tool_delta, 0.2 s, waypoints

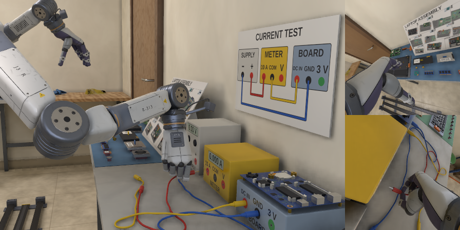R 30 313 886, 0 91 41, 14 40 -90, 0, tips 16 38 106, 19 53 108, 6 44 63, -10 42 56, -22 41 51. L -383 11 1335, 0 100 0, -70 0 -72, 96, tips 15 12 123, 21 -106 124, 4 -106 125, -13 -107 122, -28 -104 102. Base. Camera 1138, 0 16 99, 100 -1 0

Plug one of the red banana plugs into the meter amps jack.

R511498499499492505501t504511494i502490493r500500500l501500500 L500500500 B500500500
